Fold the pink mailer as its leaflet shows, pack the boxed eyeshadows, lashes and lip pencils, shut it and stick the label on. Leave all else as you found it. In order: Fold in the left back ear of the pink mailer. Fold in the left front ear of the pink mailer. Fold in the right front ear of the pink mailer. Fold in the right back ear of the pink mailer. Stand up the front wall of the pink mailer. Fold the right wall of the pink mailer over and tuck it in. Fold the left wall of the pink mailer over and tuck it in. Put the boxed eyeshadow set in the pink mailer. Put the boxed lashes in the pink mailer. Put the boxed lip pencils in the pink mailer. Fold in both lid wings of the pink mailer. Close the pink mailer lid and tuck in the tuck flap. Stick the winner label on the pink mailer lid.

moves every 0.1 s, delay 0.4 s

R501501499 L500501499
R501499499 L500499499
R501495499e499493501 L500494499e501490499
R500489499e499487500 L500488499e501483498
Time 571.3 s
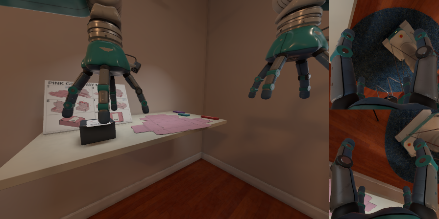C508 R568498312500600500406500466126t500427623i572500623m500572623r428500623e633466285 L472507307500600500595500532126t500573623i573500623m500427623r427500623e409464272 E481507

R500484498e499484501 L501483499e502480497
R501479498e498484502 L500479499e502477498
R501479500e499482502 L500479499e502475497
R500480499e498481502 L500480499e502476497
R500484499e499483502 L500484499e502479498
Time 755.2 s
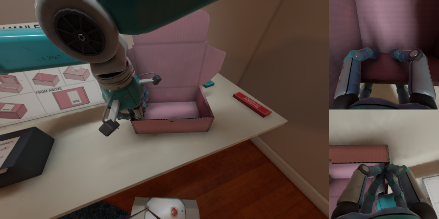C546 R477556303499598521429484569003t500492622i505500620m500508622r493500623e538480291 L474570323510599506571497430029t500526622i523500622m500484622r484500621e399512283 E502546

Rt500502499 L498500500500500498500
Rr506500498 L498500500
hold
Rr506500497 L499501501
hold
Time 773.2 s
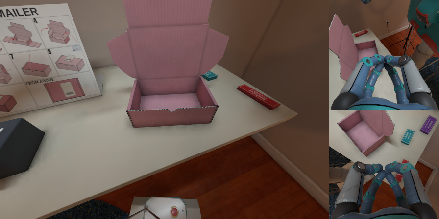C546 R572501306447574541585548523012t500487620i512500620m500513621r497500620e637447227 L451492299589541480512435425003t500508622i507500623m500492622r492500621e353489252 E502546

R493521500t500514490i480500484m500479483r522500481e501520494 L497522500e515524527
R493520499497503501500t500507495i488500492m500487491r514500489e500518494 L497521499e514522527
R492521500t500501499i497500498m500496498r506500497e500519494 L496522499e514523527
R492524500t500495502i506500503m500505502r497500502e500521495 L496524500e514526527
R493524500t500495502m500504502r497500502e500521494 L497524500e515527527
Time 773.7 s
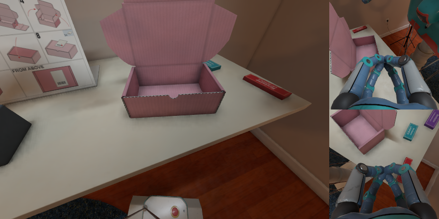C546 R572501306447574541585548522001t500493618i507500618m500507618r500500618e638447227 L452492299589541480512435425003t500508622i507500623m500492622r492500621e354493252 E502546

R493522499t500497501e500519494 L497523499e514525527
R493523499t500502498i496500498m500496498r503500498e500520494 L497524499e514526526
R492521500497502502500t500514492i480500487m500480487r518500486e500519495 L497522499e515526527
R492517500t500523484i469500475m500470474r528500472e500516494 L497516499e514523528
R493510500t500520487i473500478m500473477r526500475e499511494 L497511499e514516528
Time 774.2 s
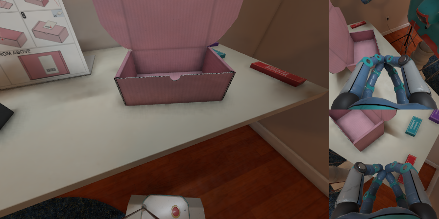C547 R572500306447574541585548523010t500488620i511500620m500512620r498500620e638448227 L452491299589541480513435425003t500508622i507500623m500492622r492500621e356496253 E502546

Rt500512492i482500487m500482486r518500484 Le514507527
Rt500505497i491500494m500491494r510500493
Rt500498500i500500501m500500501r500500499
Rt500495502i505500503m500505503r495500503
hold
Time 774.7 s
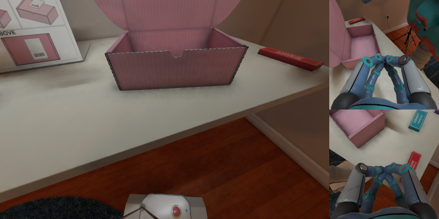C547 R573497306447574541585548523001t500493618i507500618m500507618r500500618e638446226 L452489299589541480513435425003t500508622i507500623m500492622r492500621e357498254 E502546

Rm500502501r497500502
Rt500507496i490500494m500488493r510500493
Rt500518489i476500482m500474481r524500480
Rt500523483i469500473m500468472r530500470
Rt500516489i478500482m500476481r524500479
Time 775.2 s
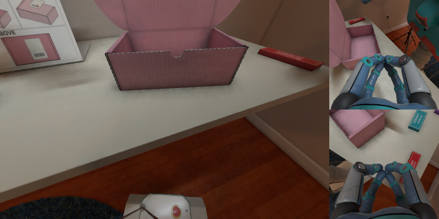C546 R573498306447574541585548523011t500487621i512500621m500512621r496500620e638446226 L452489299589541480513435425003t500508622i507500623m500492622r492500621e358499254 E502546

Rt500509494i486500490m500485489r516500488
Rt500502498i495500497m500494496r508500495
Rt500496502i504500503m500503502r499500502
Rt500495502i505500503m500504502r497500502
hold
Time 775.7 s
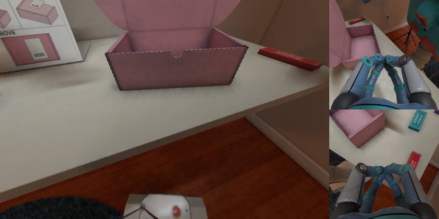C546 R573498306447574541585548523001t500492618i507500618m500507618r499500618e638446226 L452489299589541480513435425003t500508622i507500623m500492622r492500621e358499254 E502546

Rt500501499i498500499m500498499r502500499
Rt500513492i482500488m500483488r516500487
Rt500522485i471500476m500471475r528500474
Rt500520486i473500477m500472476r527500474
Rt500512492i481500486m500481486r519500484 Li494500497
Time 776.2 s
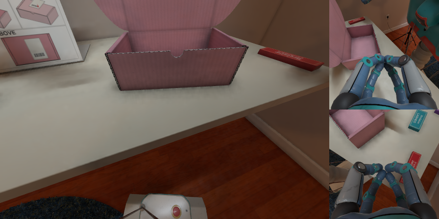C546 R573498306447574541585548523011t500487621i511500621m500512621r497500620e638446226 L452489299589541480513435425003t500508622i507500623m500492622r492500621e358499254 E502546

Rt500505497i490500494m500490494r511500492
Rt500499500i499500500m500499500r502500499
Rt500495502i505500502m500505503r497500502
Ri505500502r497500502
hold
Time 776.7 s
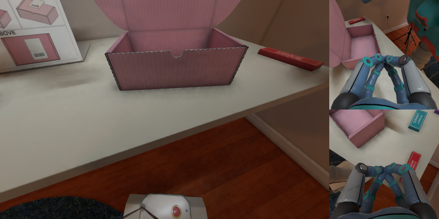C546 R573498306447574541585548523002t500492618i507500618m500508618r500500618e638446226 L452489299589541480513435425003t500508622i506500623m500492622r492500621e358499254 E502546

Rt500507497i490500495m500490494r509500494
Rt500518489i476500483m500475482r523500481 B506500500
Rt500523483i469500473m500469472r529500470 B518500500
Rt500517488i476500481m500476480r523500478 B527500500
Rt500509493i485500489m500485489r516500487 B526500500
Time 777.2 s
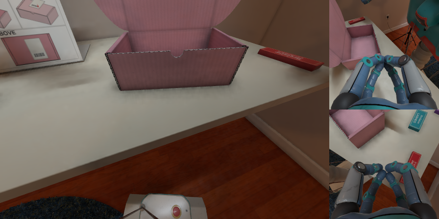C546 R573498306447574541585548523012t500487620i512500620m500513621r497500620e638446226 L452489299589541480513435425003t500508622i506500623m500492622r492500621e358499254 E502546

Rt500503498i493500496m500494496r507500495 B515500500
R495502498498502501500t500496502i503500502m500503502r498500502 L500500497
R499496484502500500500t500495502i505500503m500504503r496500503
R505496484504499499500r497500502
R504499496503499498500t500501499i499500499m500498499r501500499
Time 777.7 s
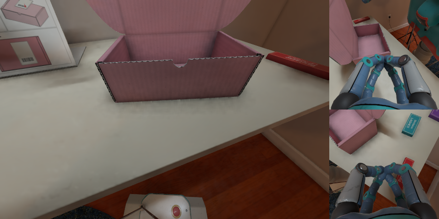C546 R573498307447574541585548522002t500492618i508500618m500508618r500500617e639446226 L452489299589541480513435425003t500508622i506500623m500492622r492500621e359499255 E502546

R494499507t500513493i483500489m500482488r517500488
R490500511t500522485i471500476m500470475r528500474
Rt500520486i473500477m500471476r528500474
R493502502t500512492i481500486m500480486r520500484
Rt500505496i490500493m500489493r512500492
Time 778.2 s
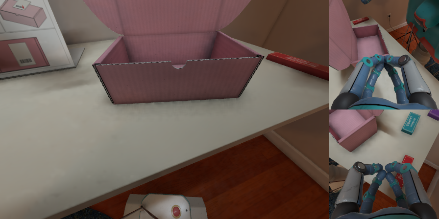C546 R574497304447574542585548523010t500488620i511500620m500511620r498500619e637442223 L454488297589542480513436424003t500508622i506500623m500492622r492500621e358498255 E502546

R499497489501500500500t500499500i499500500m500498500r503500499 L501496488
Rt500495502i505500502m500504502r497500502
Ri505500502
Rm500502501
Rt500506497i491500496m500491495r507500495
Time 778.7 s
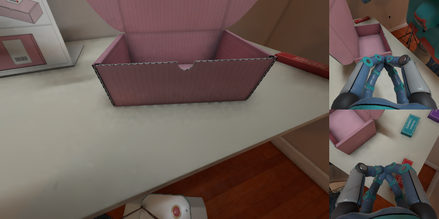C547 R574497304448575541585547522002t500492619i508500618m500508619r500500618e639441219 L454489297589541479512435425003t500508622i506500623m500492622r492500621e360498251 E502546

Rt500517490i477500484m500478483r521500482
Rt500524483i468500473m500470472r528500471
Rt500517488i476500480m500477479r523500478
Rt500510493i484500489m500486489r514500488
Rt500503498i493500496m500494497r506500496
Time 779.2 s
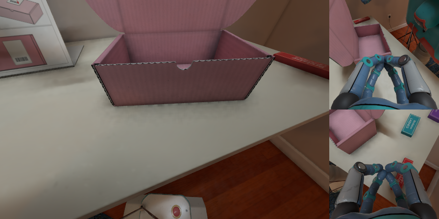C547 R574497303447574541585547523010t500488620i512500620m500511621r499500619e639441219 L454488296589541480513435425003t500508622i506500623m500492622r492500621e359498252 E502546

Rt500496502i502500502m500503503r497500502
Rt500495502i505500502m500504503r495500503
Ri504500502m500503502
Rt500499500i501500500m500499500r498500501
Rt500512493i484500490m500483489r515500489
